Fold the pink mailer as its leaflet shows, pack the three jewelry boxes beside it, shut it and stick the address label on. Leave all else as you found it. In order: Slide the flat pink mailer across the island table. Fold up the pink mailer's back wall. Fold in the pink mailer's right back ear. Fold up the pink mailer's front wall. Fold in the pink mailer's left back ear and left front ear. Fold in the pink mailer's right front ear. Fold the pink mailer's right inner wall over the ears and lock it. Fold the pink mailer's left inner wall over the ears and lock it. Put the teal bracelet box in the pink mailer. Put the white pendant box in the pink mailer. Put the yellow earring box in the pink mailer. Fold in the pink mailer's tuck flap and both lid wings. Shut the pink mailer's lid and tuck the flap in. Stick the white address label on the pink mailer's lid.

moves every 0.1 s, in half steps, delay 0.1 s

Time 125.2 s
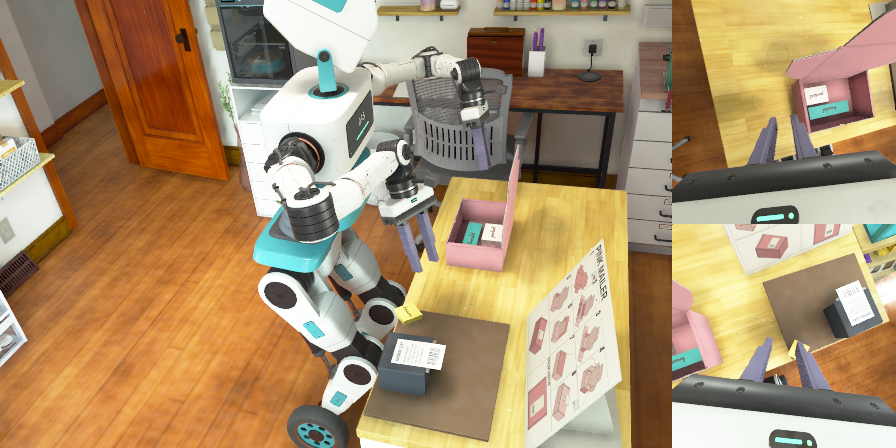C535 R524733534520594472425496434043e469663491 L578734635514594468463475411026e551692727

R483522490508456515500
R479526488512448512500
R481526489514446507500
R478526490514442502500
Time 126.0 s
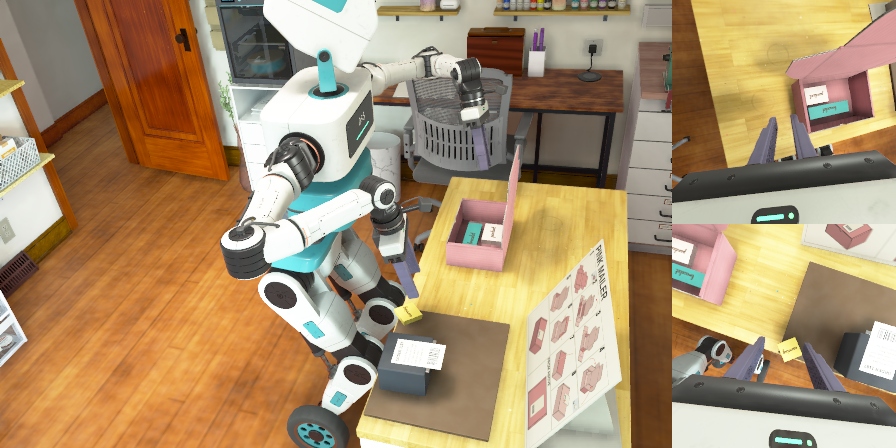C535 R516743530526596505490508401070e436678488 L577734635514594468463475411026e551692727

R479526488500446482500
R481524489493448481500e427530532
R483522490491454482500
R489514495494472488500
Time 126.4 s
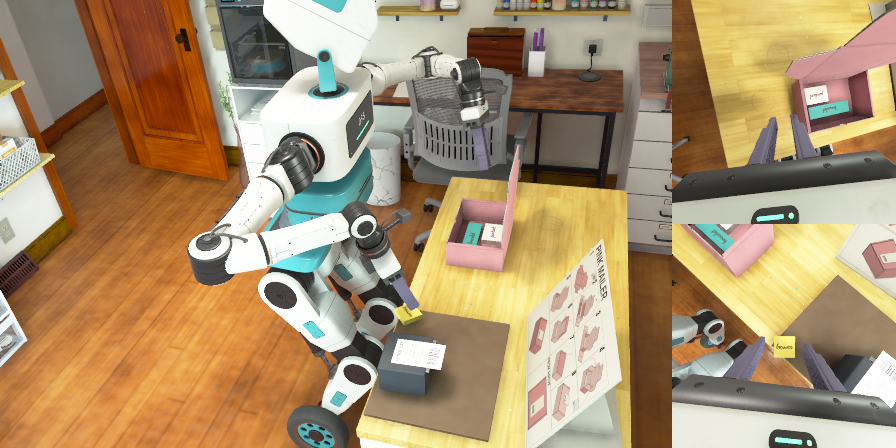C535 R512748527534593515526506404070e418685495 L578734635514594468463475411026e551692727

R495506497
hold
hold
R504522502498500499494
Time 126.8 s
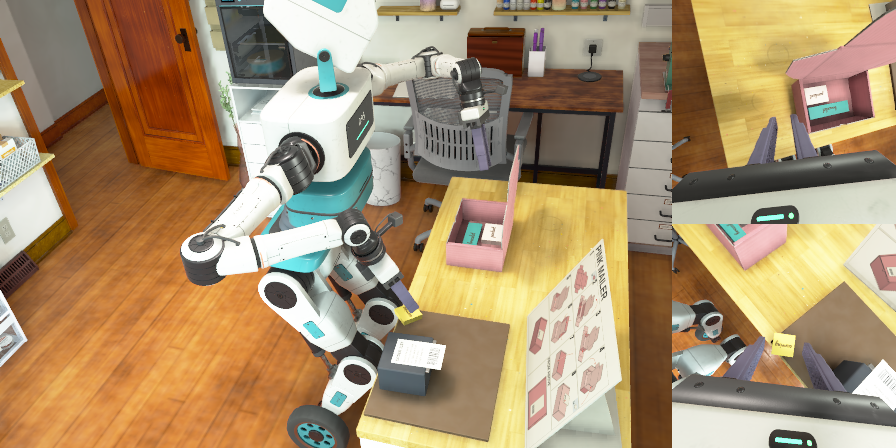C535 R511750527537591518538502408070e413687497 L578734635514594468463475411026e551692727

R505544504496498498500
R505546504
R504536502498500499500
R504530502
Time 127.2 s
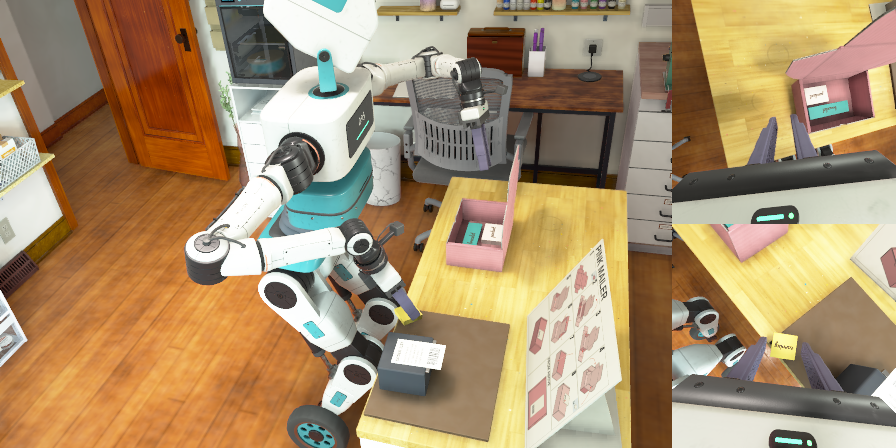C535 R512758527537591517539501408064e415685496 L578734635514594468463475411026e551692727

R504526502
R502516501
R500506500
hold
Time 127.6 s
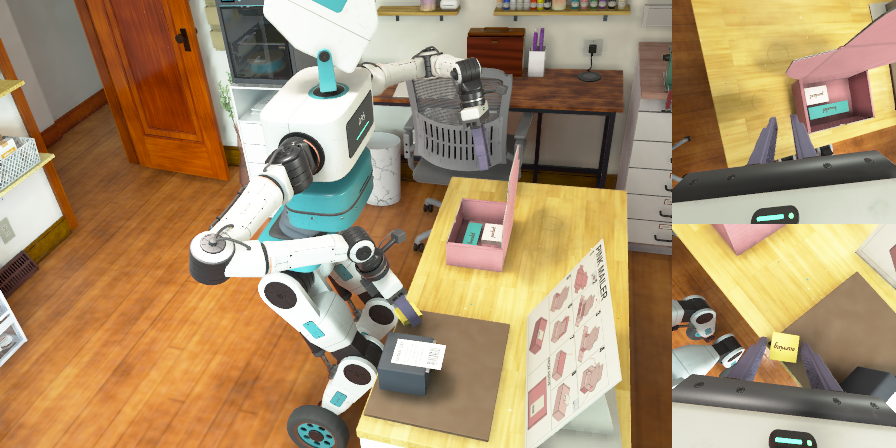C535 R513763527537591516539500408064e417685495 L578734635514594468463475411026e551692727

R500500500500500500477
hold
hold
hold
hold
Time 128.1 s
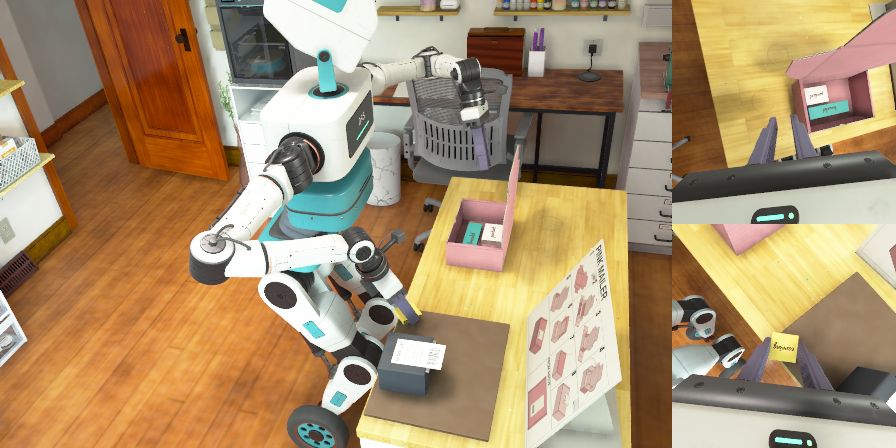C535 R513763527538591516539500408048e417685495 L578734635514594468463475411026e551692727

hold
R515460492500500500492
R528422482
R536406480
R540410486500502500500
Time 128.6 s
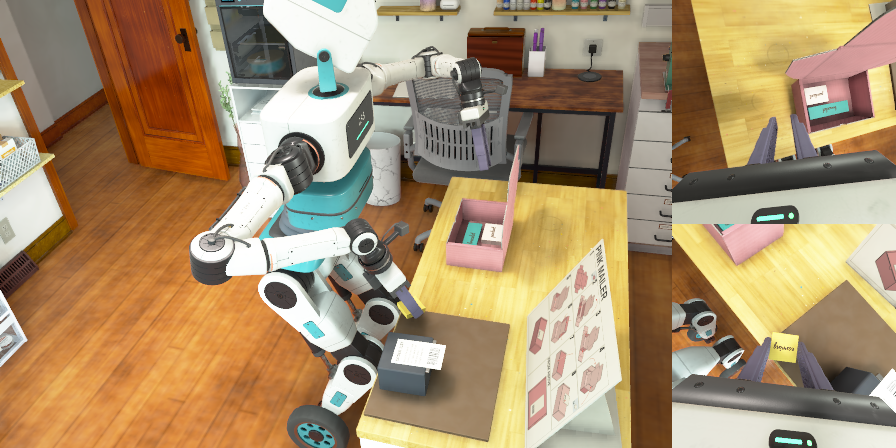C535 R516754526538591516539500408047e418684494 L577734635514594468463475411026e551692727

R548420505500510500500
R559434530500518500500
R564454552500522500500
R565474568498526499500e613446480
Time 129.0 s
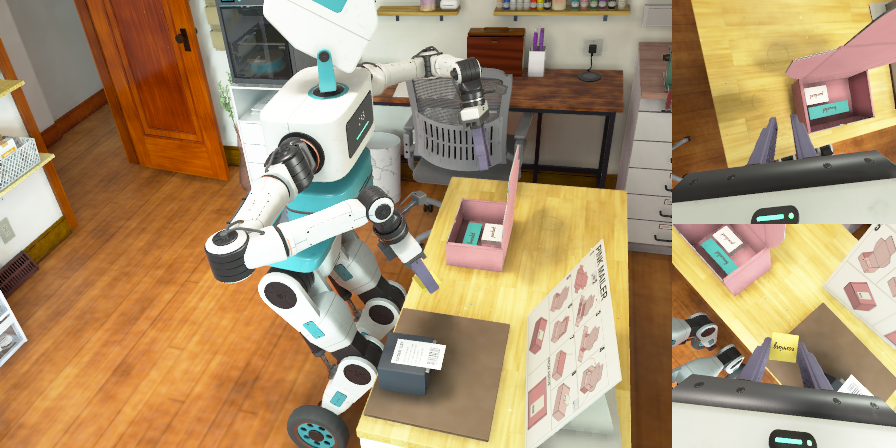C535 R526737527538591513532500405047e431680489 L577734635514594468463475411026e551692727

R564488575499528497500e625444493
R563494576501530498500e633444508
R562500580503530499500e640452522
R562500580501530498500
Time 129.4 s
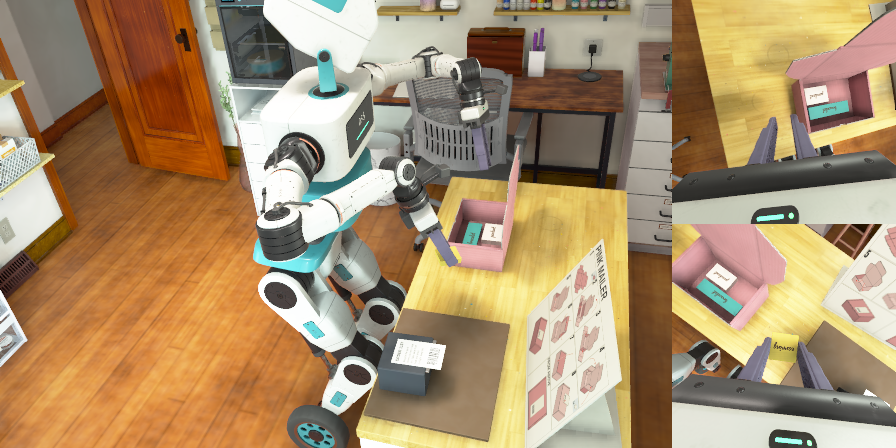C535 R540733543540592504512499401047e459668488 L578734635514594468463475411026e552692727

R562502580501530498500
R562504580503530499500
R562508580503528499500e620478579
R560510579500528500500
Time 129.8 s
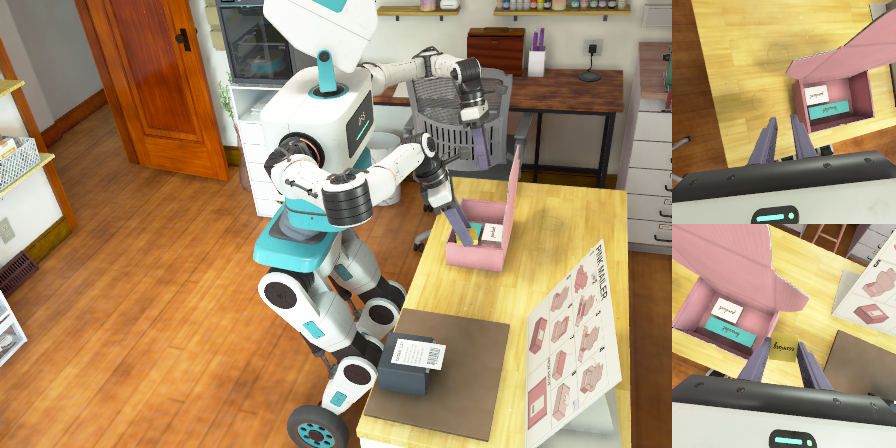C535 R554734560540591495489500401047e489660499 L578734635514594468463475411026e552692727

R561510577500528500500
R556508573501526498500
R536504546501516498500
hold
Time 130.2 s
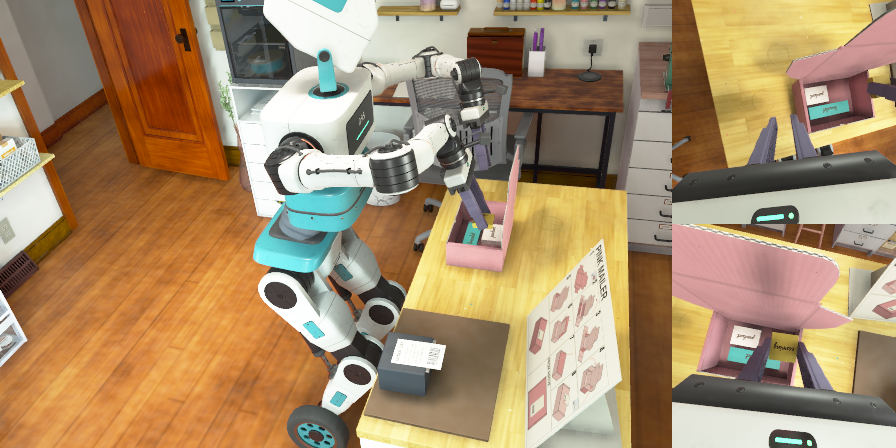C535 R567736577538592487468499405047e511658519 L578734635514594468463475411026e552692727

R500498500501500498500
hold
R500500500
R500506500
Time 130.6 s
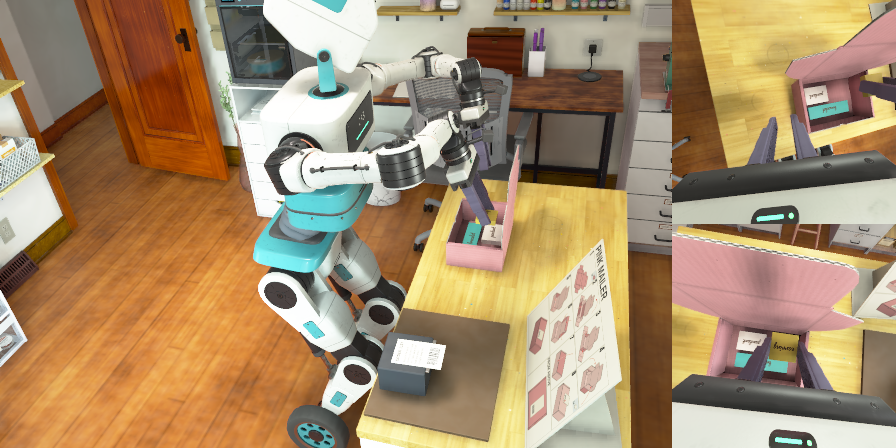C535 R568736579538591486466500406047e513659521 L577734635514594468463475411026e551692727

R501534498
R501562498
R503578499e514536504
R502578501e513534506
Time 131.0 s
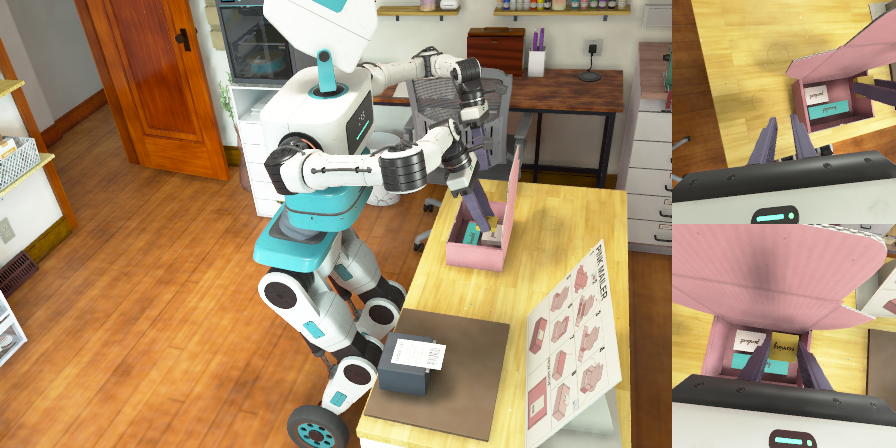C535 R568743579538591486466500406047e514662521 L578734635514594468463475411026e551692727

R502572501
R503566499
R503552499
R503536499500500500510
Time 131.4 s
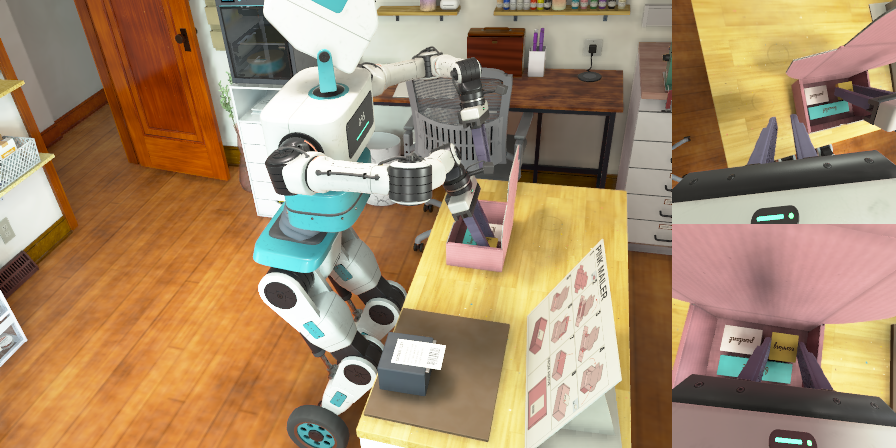C535 R569759578538591486466500406047e517671523 L578734635514594468463475411026e552692727

R503518499
hold
hold
hold
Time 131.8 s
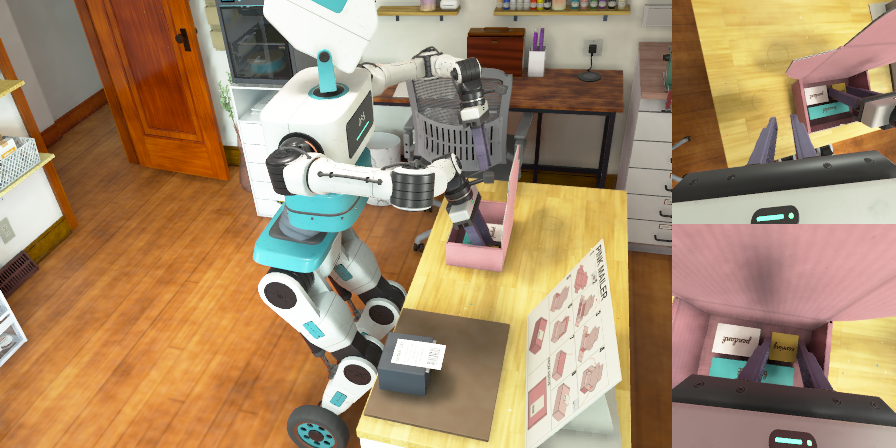C535 R569764578538591486466500406047e518674523 L578734635514594468463475411026e552692727

hold
hold
hold
R495458502 L501484494500486520504
R488416503 L502468486500472542500
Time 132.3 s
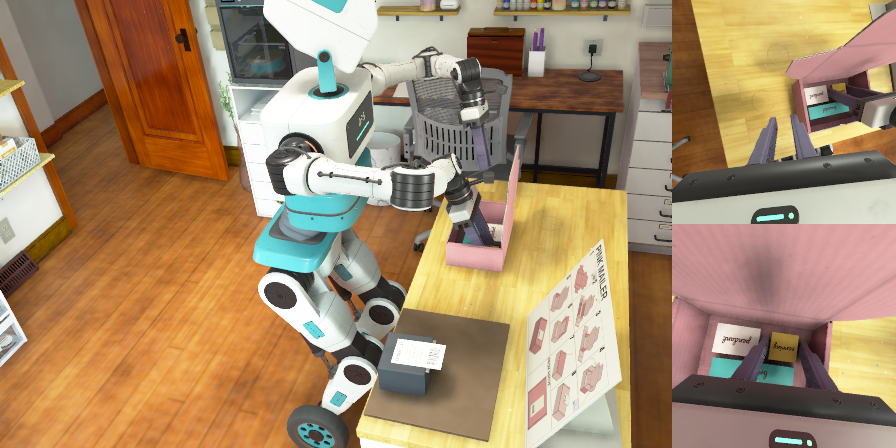C535 R569763578538591486466499406057e518674523 L577734635512594468464474410026e552692727

R485400499499494502500e478436485 L504460482499468548500
R484406492496486505473 L503462484499468548500
R483412479492472507500 L501462485499466548500
R484422464489460510500 L501462483501466549500
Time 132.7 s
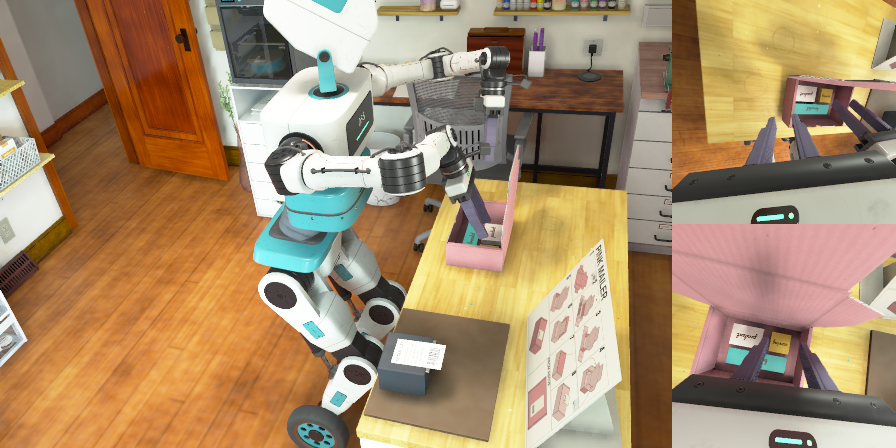C535 R566742578538592487474497404057e513662520 L578725631486593467498466406030e558691718

R486432456485452513500 L504462482499468548500
R485442453482448514500 L505464485497468547500
R487448452482446514500 L508466484496468547500
R488452450482446514500 L509468482491468547500
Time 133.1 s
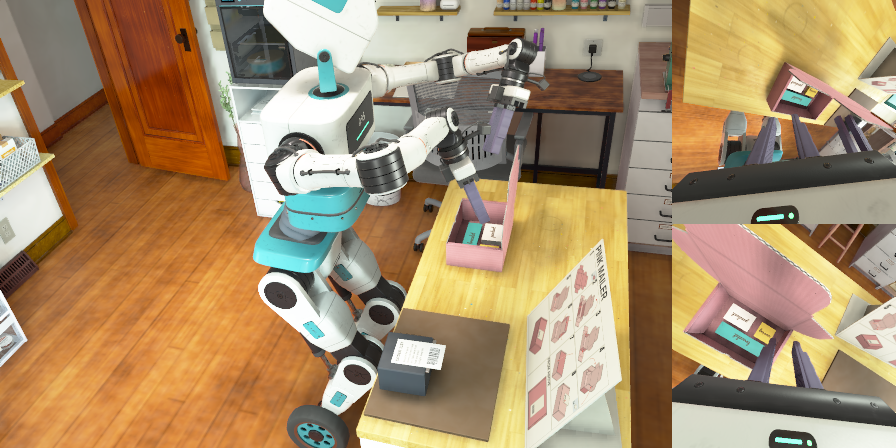C535 R563728568534594490511485402030e503655512 L579717628462583459534471410030e562690710

R494456453483444512500 L509470480487468547500
R497460459483444512500 L514474480485468546500
R506468463486444511500e479492488 L519478478481470544500
R515476469489444510500 L522480477476470542500
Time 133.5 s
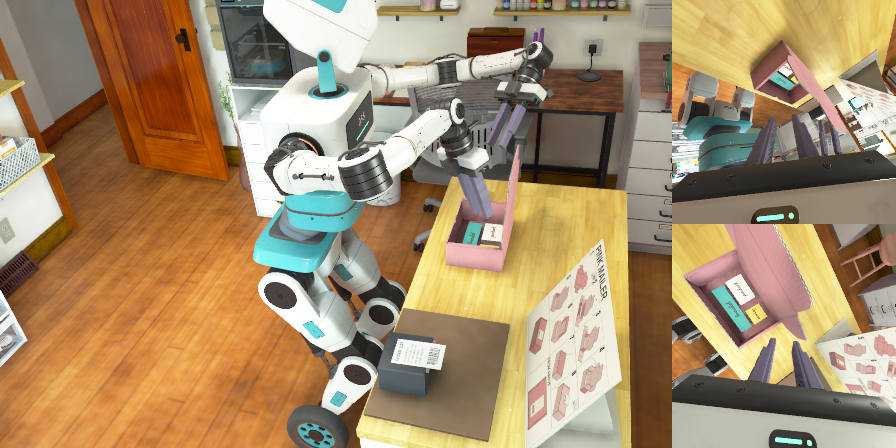C535 R561718558529595492551477417030e495653506 L582710623447561441563481424030e563693709

R525488476490442506500 L525484476470470541500
R533496482491442505500 L527488475467470537500
R538500485493442506500 L529490476467470537500
R537500487493446506500 L529488476467468537500
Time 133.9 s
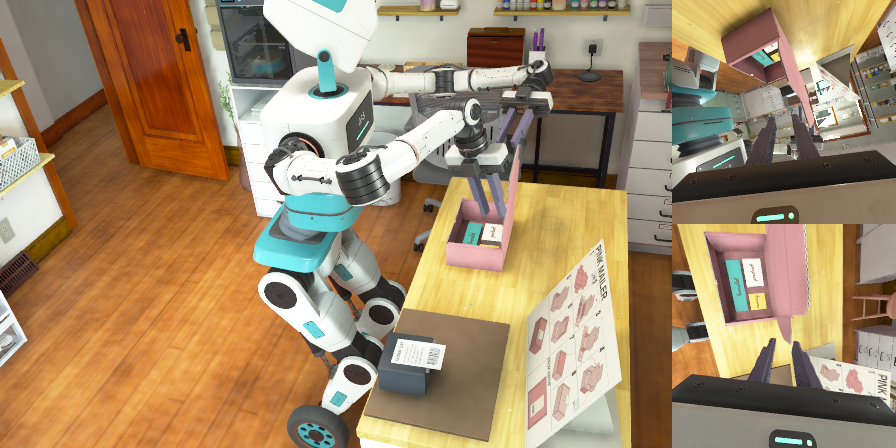C535 R567716553526596497582476448030e494654504 L587707618450529419582488445030e559701711

R522500491496466503500 L529490476465468537500
L528490478467472533500
R500500500 L517494488479482521500
R499500502498500499500 L504498495
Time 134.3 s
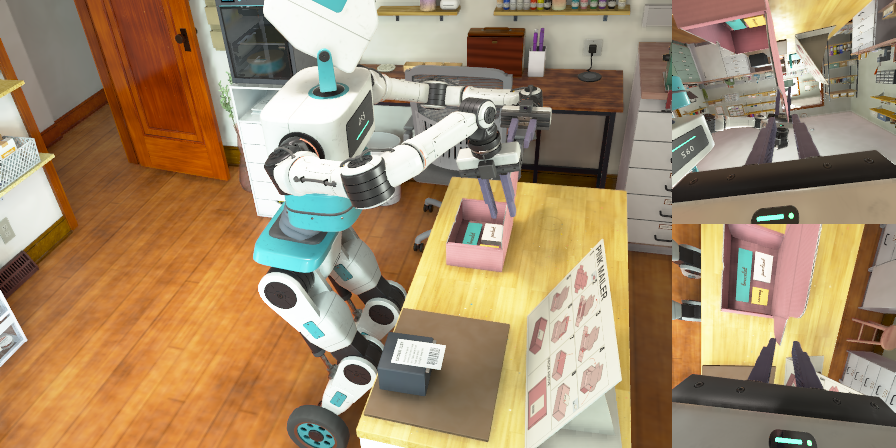C535 R571716552525597501591477467030e496656505 L593705613465497406594500465030e553712715

R500500500
hold
R500504500501500503500 L499502497
R501522503505500513500 L492500479
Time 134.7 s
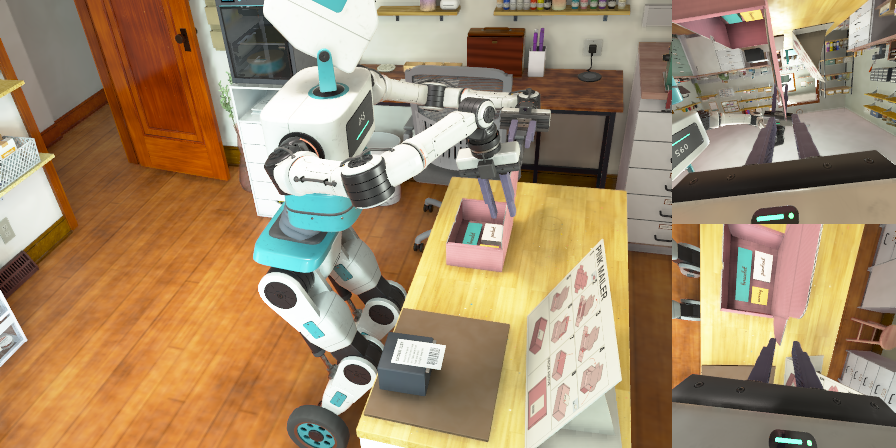C535 R571716552525597500591477467030e496656505 L593705613467495406594501467030e552713715

R500540504510500525500 L486500460
R501550503512500530500 L482502449
R499548502510500529500 L482500454501500503500
R499530502505500518500 L490498473
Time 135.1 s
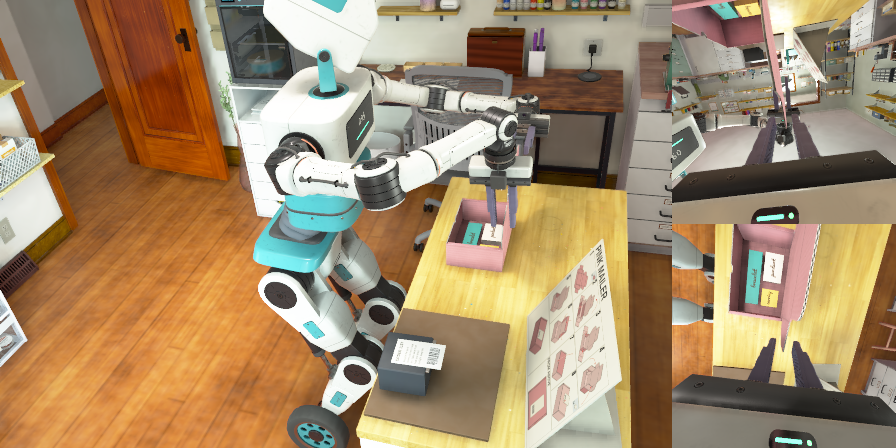C535 R571724552506600507594497466030e502660508 L590705604466495406594501466030e553714713

L497500492500500500500
hold
R500498500500500500470 L500500500500500500470
hold
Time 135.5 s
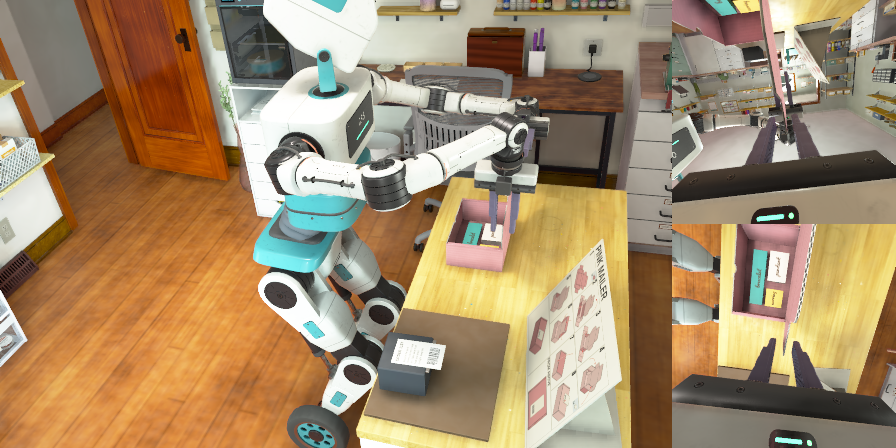C535 R571727552501600509594502466030e505663510 L590705602466495406594502466030e553715711

hold
hold
hold
hold
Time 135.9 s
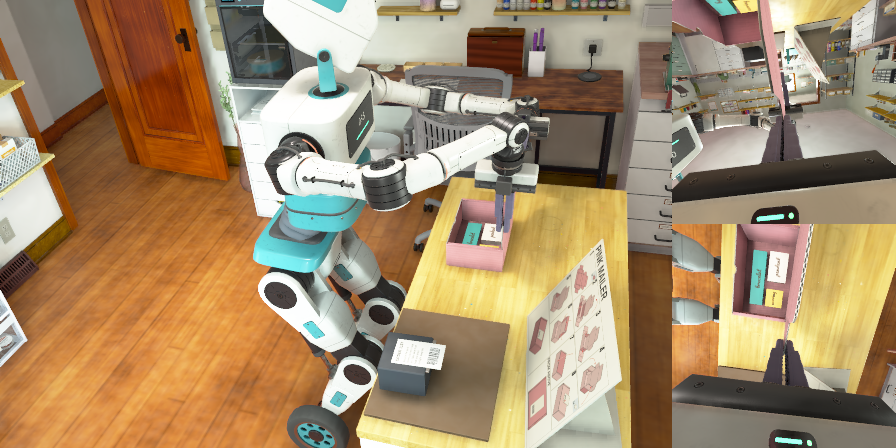C535 R571726553501600509594502466002e505663510 L590705602466495406594502466002e553715711

hold
hold
R497500501500500496500 L489502504491500476500
R495500502499500493500 L479504508484500455500
R495500502499500493500 L473506510481500447500
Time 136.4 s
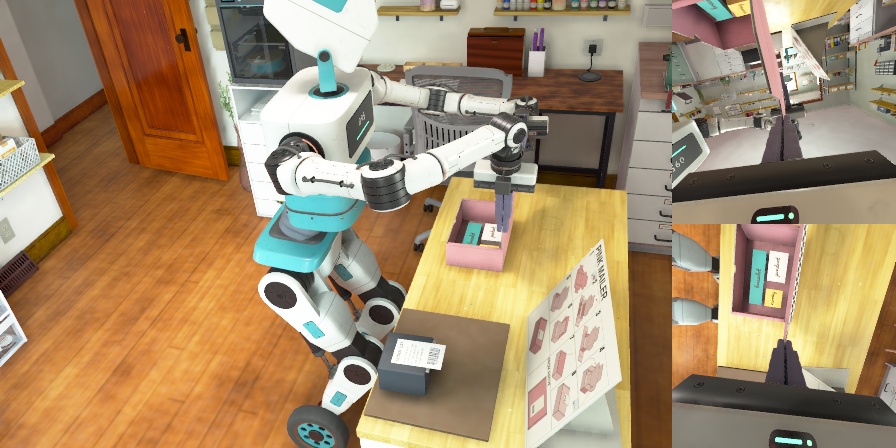C535 R571726553502600508594501466001e504662510 L589705602466495406594495466002e553715712

R495500502498500495500 L473508510480498444500
R495500502498500495500 L475510510478498443500
R494500504498500495500 L476514509478500443500
R495502502498500495500e490494493 L479516508480500444500
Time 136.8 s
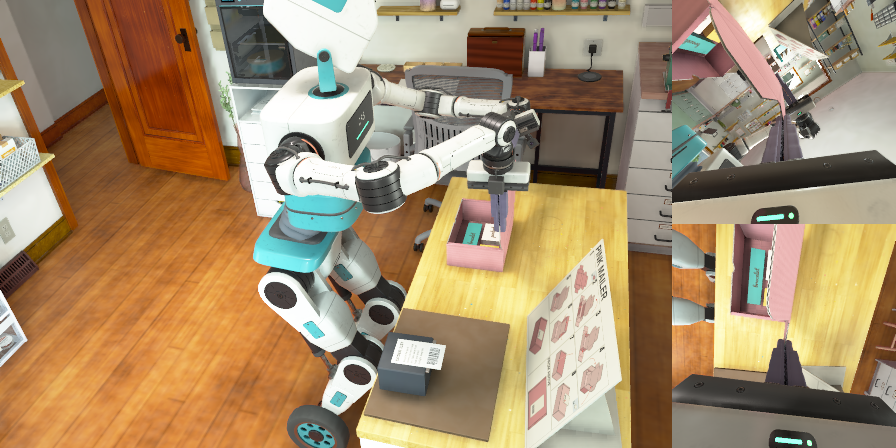C535 R570726553508599506594494466001e502662508 L582706605464495407581449471002e549719714

R495502502498500495500e488492492 L479518508480500444500
R495502502498500495500 L481518507478500443500
R495502502498500495500 L484520506478500443500
R495502502499498493500 L484522506480500444500
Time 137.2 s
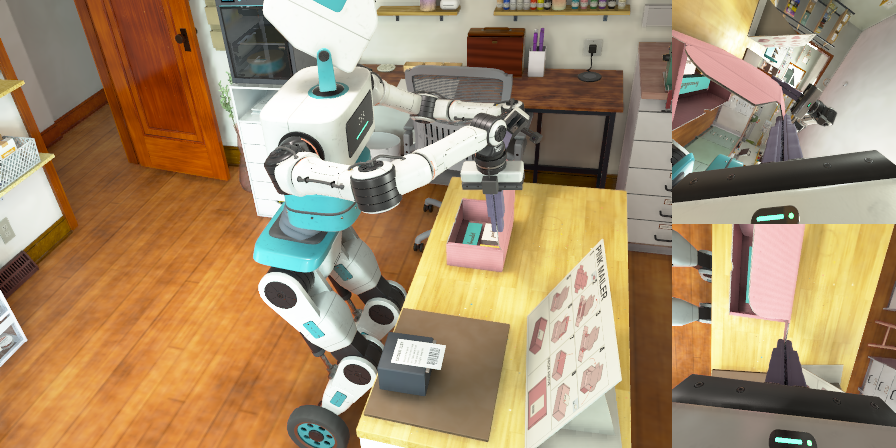C535 R569727553513599504593489466001e500661506 L577710607462497408552417481002e545722715

R495502502499498493500 L487522505480500444500
R495502502498500495500 L489522504480498444500
R495502502498500495500 L490522502478498443500
R495502502499500493500 L492522503478498443500
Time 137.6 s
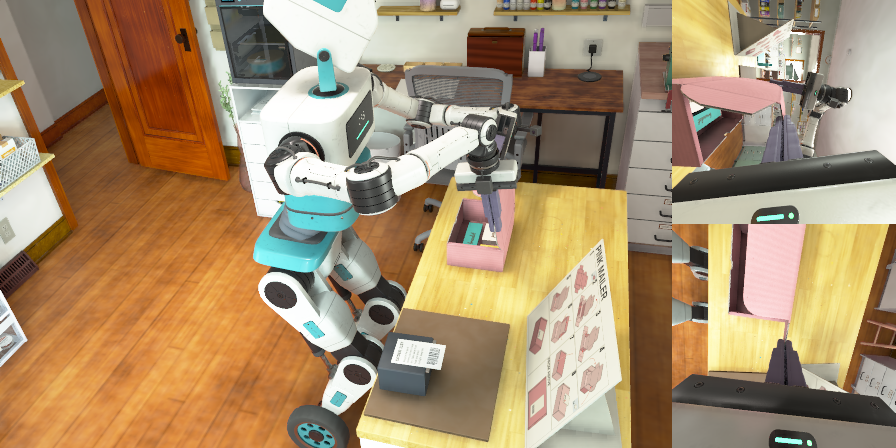C535 R567727554518598503593484466001e498660504 L574714608461499408513401495002e542726715

R495502502499500493500 L496522500480498444500
R495502502498500495500 L497522501479498446500
R496502503498498495500 L497520501480498449500
R497502501 L500512500487498467500
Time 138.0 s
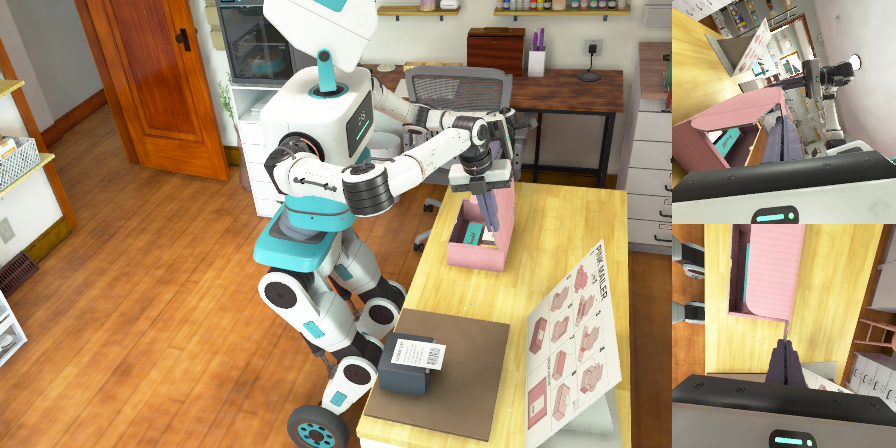C535 R566727554523597501592479466001e496660503 L573719608461501408473404510002e539730714

L500502500497500492500
R500500500500500500500 L500490500506500520500
L497482501513500542500
L497480501518498551500
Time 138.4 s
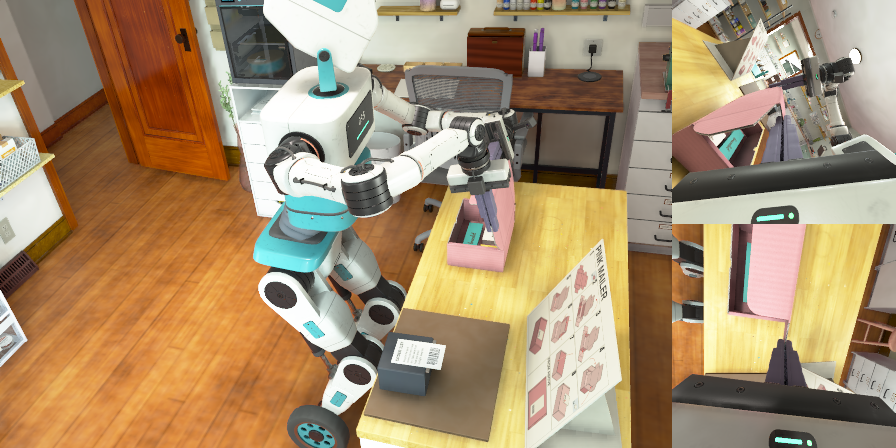C535 R566727554524597500592478467001e495660503 L573719608461501408475404509002e539731714

L497478501519498553528
L500478500519498553500
L504480502517500552500
L513482519517500552500
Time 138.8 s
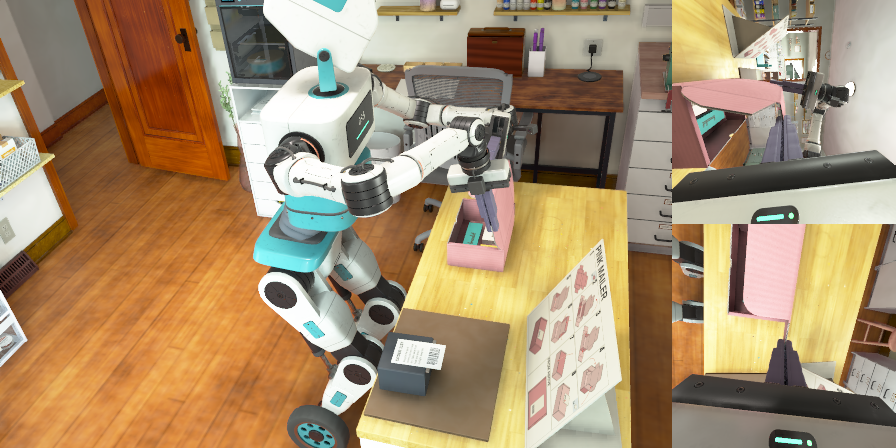C535 R566727554524597500592478467001e495660503 L572714608461500408515401494002e540727717

L521482539518500546500
L524488547518510517500
L524494542515522487500
L519500529514530467500
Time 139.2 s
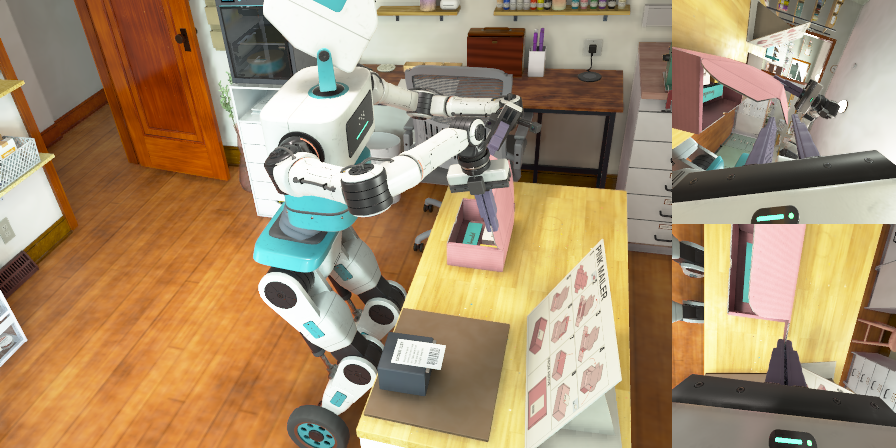C535 R566727554524597500592478467001e495660503 L577711617457503410535409480030e543721720

L515502516512534455500
L512502508511536450500
L510502507509534449500
L508504506510534447500
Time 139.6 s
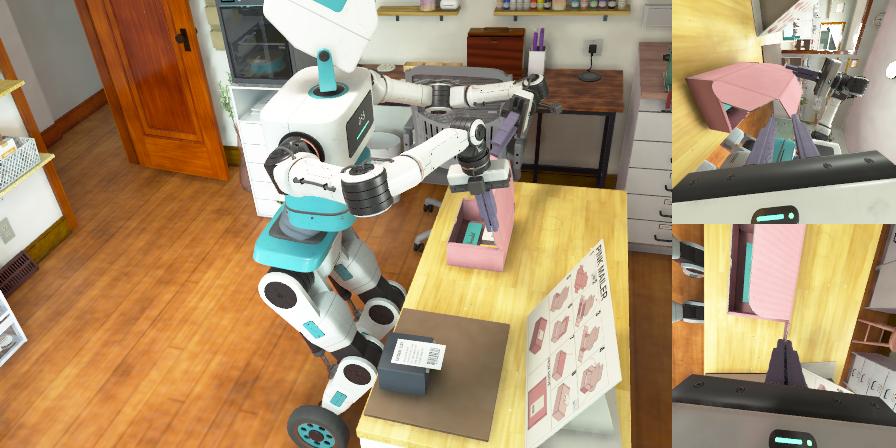C535 R566727554523597500592478467001e495660503 L580712620440528425497405468030e556712709

L509504504510534447500
L508504502509534449500e529438476
L508504502509534449500e524424491
L509502504509532449500e519422498
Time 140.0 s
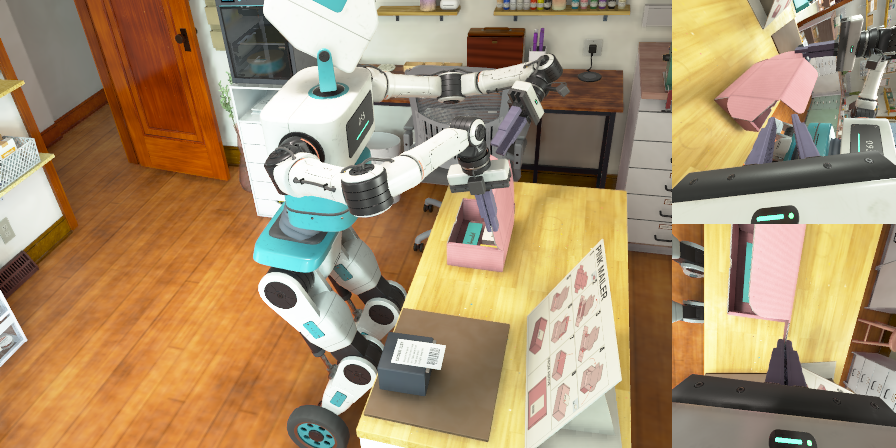C535 R566727554523597500592478467001e495660503 L582712621440556443453418469030e564701700

L509504504509532449500e513436495
L510504502509534449500e505446498
L508504502507534448500e504452500
L508504502507534448500e500464504
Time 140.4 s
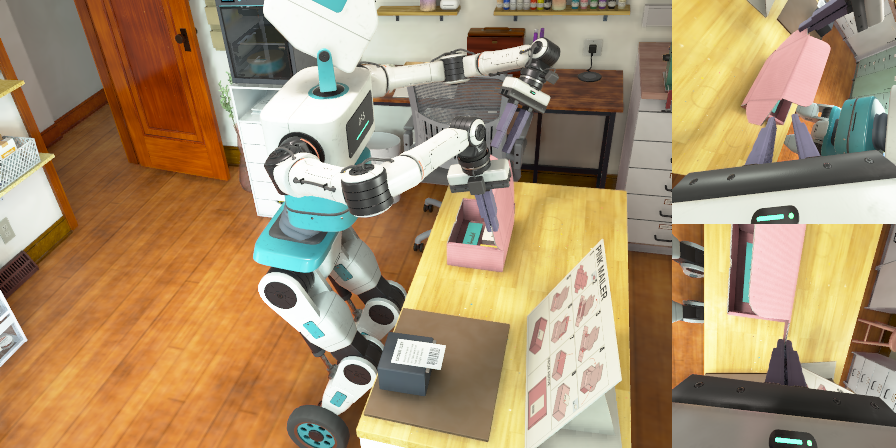C535 R566727554523597500592478467001e495660503 L584713622455581462419445481030e567686699

L509504504509532449500
L510502502509534449500
L508502502508534451500
L508504502508534451500
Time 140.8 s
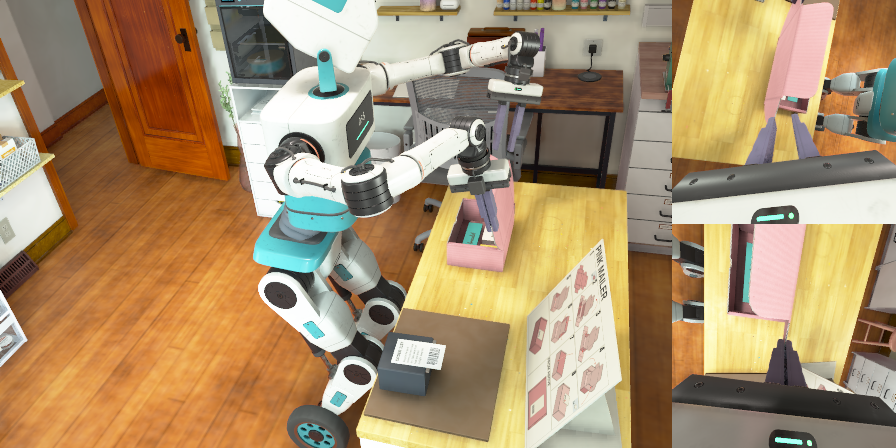C535 R566727554523597500592478467001e495660503 L586714622482595476402482503030e567680700

L509504504508534451500
L509504504509532449500
L508502502507530452500
L504500500505520471500
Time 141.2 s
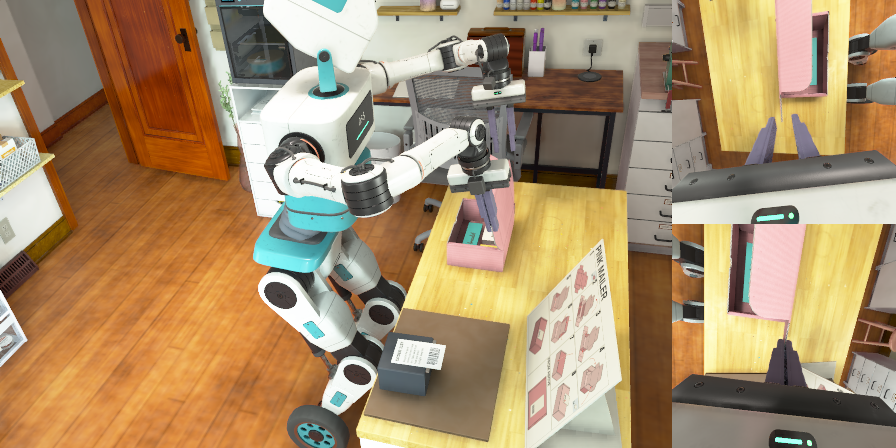C535 R566727554523597500592478467001e495660503 L588715623515597483406519527030e566677703

hold
hold
L506524496
L511548490500502504500
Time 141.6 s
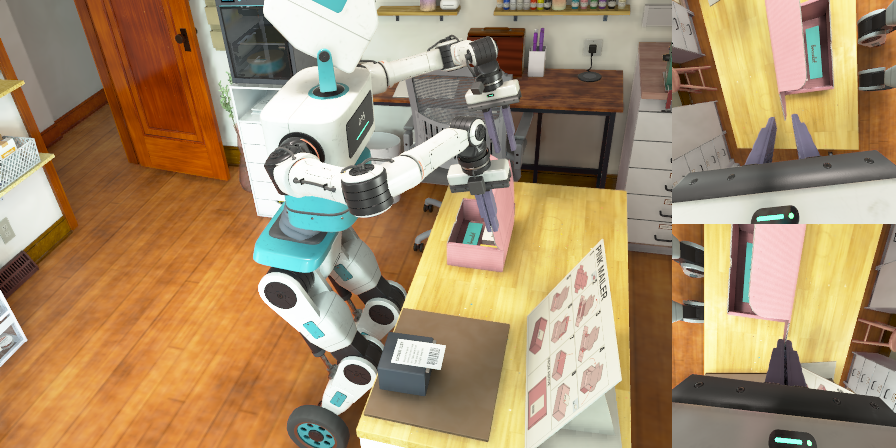C535 R566727554523597500592478467001e495660503 L588715623522596483409526533030e565677704

L514558489
L514552489501502503500
L509532495
hold
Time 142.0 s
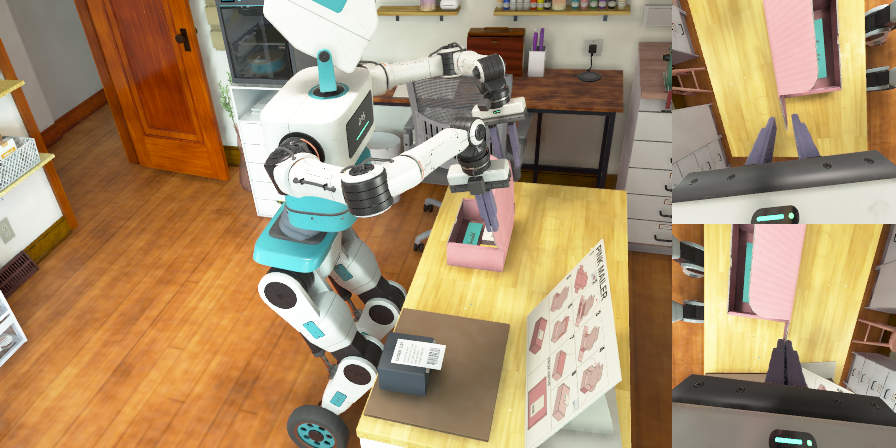C535 R566727554523597500592478467001e495660503 L591726621519597483409524535030e566682703

L500500500500500500500
L500500500500500500470
hold
L500500500
hold
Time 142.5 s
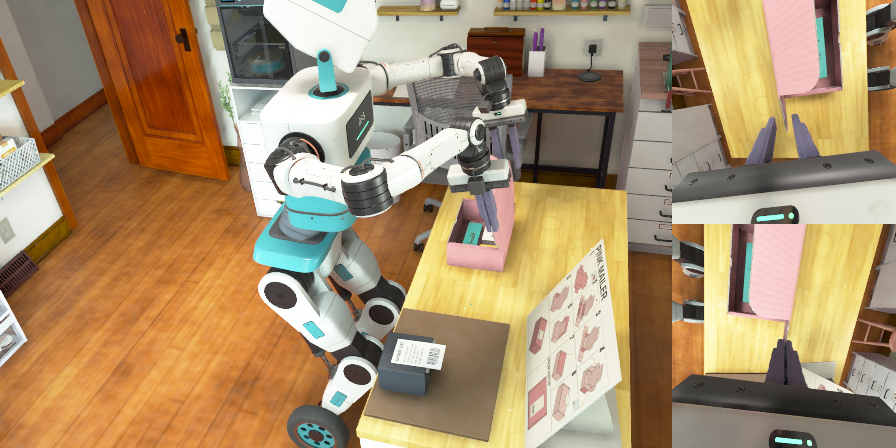C535 R566727554523597500592478467001e495660503 L591727621519597483409524535030e566682703

hold
hold
hold
hold
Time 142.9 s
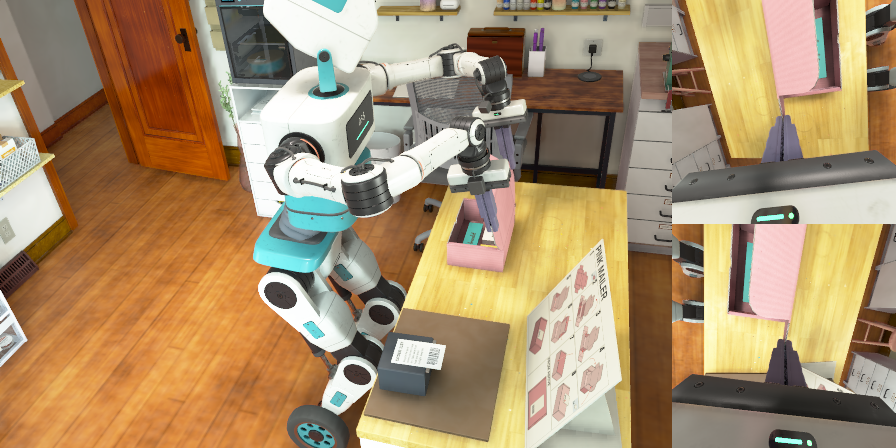C535 R566727554524597500592478467001e495660503 L591727621518597483409523535002e566683703

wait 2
R496502505505522498500 L496500500495478502500
R491504509509542495500 L489502499491458505500
R490506511510550494500 L485504499489452504500
R490506511512552494500e497492501 L484504497488450506500
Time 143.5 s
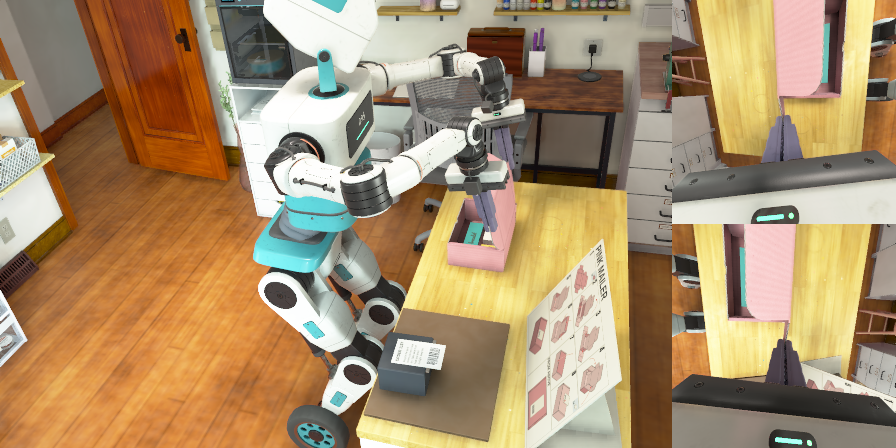C535 R565727555525597500585478452001e495660502 L590728621519597483405522520002e566683704

R494506513512552494500e502490505 L485504495488448506500
R498506514512552494500 L488504492488448506500
R499506515512552494500 L487504490488450506500
R501506516512550494500 L488504488488450506500
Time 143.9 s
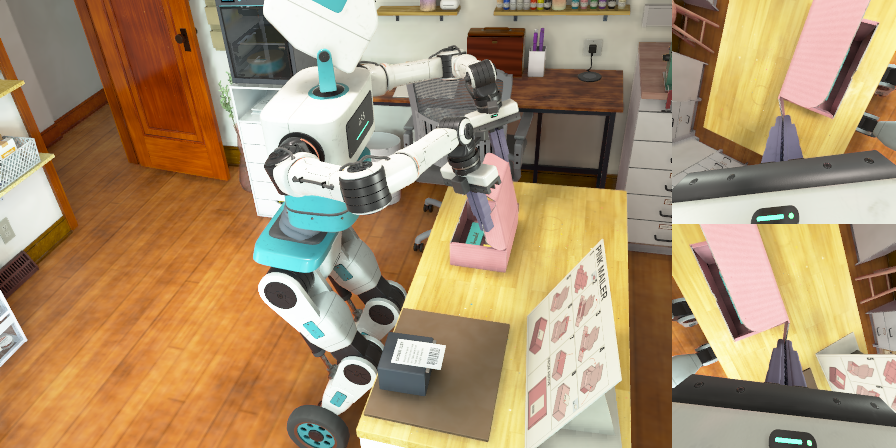C535 R563728557527596497560481422001e495659503 L587728621522596484404519481002e565684704

R503504517512550494500 L489504486487450505500
R507504519512550494500 L490502484487448505500
R508504519512552494500 L491502482489448504500
R509504518512552494500e519490520 L492502481488450503500
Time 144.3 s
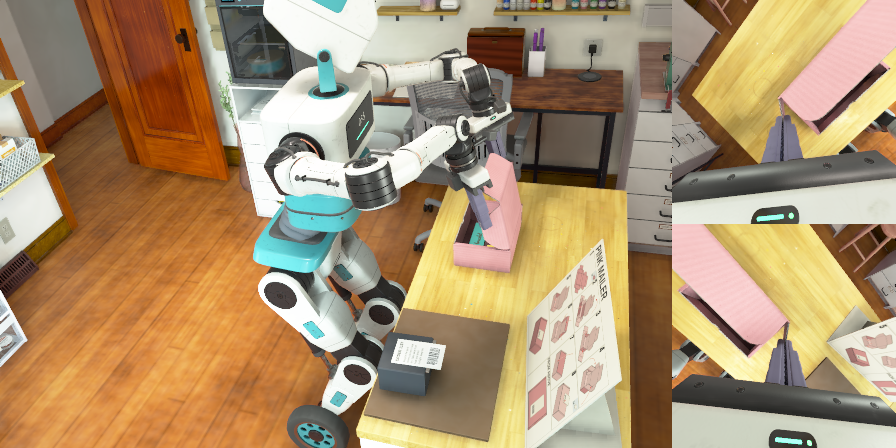C535 R563729561529596494526487404001e498658505 L585729618526596485418513445002e566686701

R511504519512550494500 L492502479487450505500
R511502519511550496500 L495500478487450505500e507496472
R516502518511550496500 L498500477487450505500e506498474
R518504517510548494500 L500500476486452502500
